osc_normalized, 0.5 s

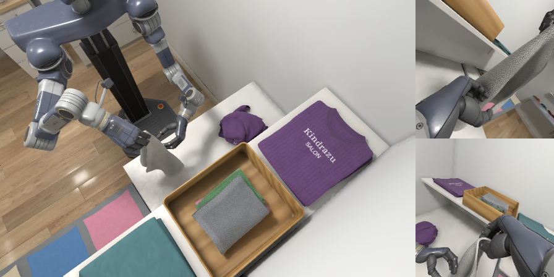R 572 -73 503, 7 37 -93, 95 26 18, 0, tips 16 43 123, 21 56 125, 4 55 124, -12 51 122, -28 53 109. L 522 -22 282, -21 -94 -26, -98 20 4, 25, tips 15 -27 124, 21 -67 126, 4 -67 125, -12 -67 122, -27 -69 109. Base. Camera 959 -88 1286, -30 21 -93, 58 81 0

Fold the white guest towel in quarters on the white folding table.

[0.000, -0.002, 0.000, 0.000, 0.000, 0.000, 1.00, 0.000, 0.000, 0.000, 0.000, 0.000, 0.000, 0.000, 0.000, 0.000, 0.000, 0.000, 0.000, 0.000, 0.000, 0.000, -0.060, -0.283, -0.067, -0.026, 0.012, -0.011, 0.48, 0.000, 0.000, 0.000, 0.000, 0.000, 0.000, 0.000, 0.000, 0.000, 0.000, 0.000, 0.000, 0.000, 0.000, 0.000, 0.000, 0.000, 0.000]
